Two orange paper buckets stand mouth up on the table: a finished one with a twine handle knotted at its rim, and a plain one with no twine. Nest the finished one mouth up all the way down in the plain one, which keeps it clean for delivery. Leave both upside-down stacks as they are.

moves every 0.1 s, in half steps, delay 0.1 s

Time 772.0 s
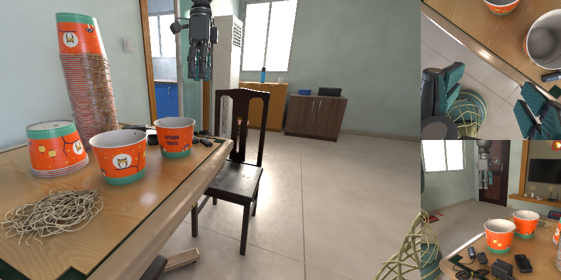C521 R490504403497599488509512599084e586370403

R469516600498516500500
R469518600498516500491
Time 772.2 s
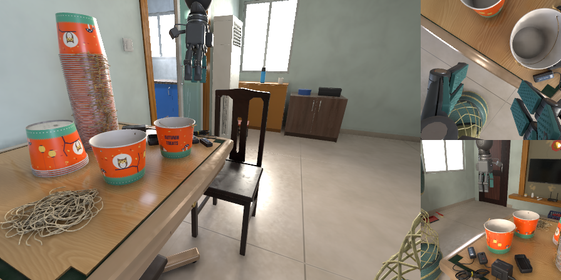C521 R487505414496599487515514598076e584374409

R469520598498514501500
R470522596498514501492
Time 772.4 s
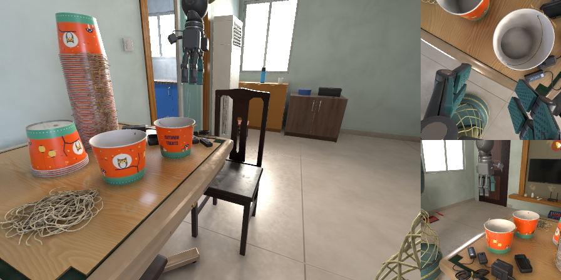C521 R483508425496599486521515597068e582378415

R468528595498514501500
R466534593498514501492
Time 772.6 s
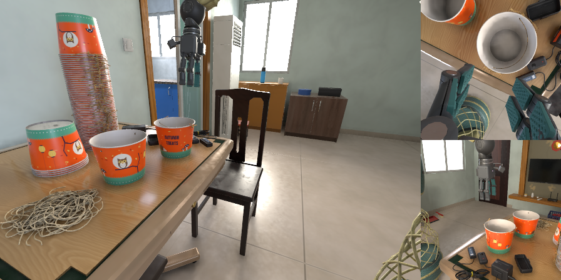C521 R479510436495599485526516595061e579383421

R468544587498516500500
R469554581498516500496
